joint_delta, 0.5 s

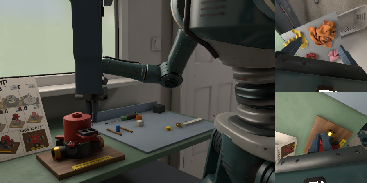R joints 4 42 4 98 42 -102 -67, 381 -439 119, -1 0 -100, -94 35 0, 10. L joints 102 72 -90 127 100 -97 56, 345 282 365, 0 0 -100, 0 100 0, 110. Torso joints 494. Base. Camera 333 563 393, -12 -98 -17, -99 12 0

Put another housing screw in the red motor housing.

R564479441457480510491497 B500500500
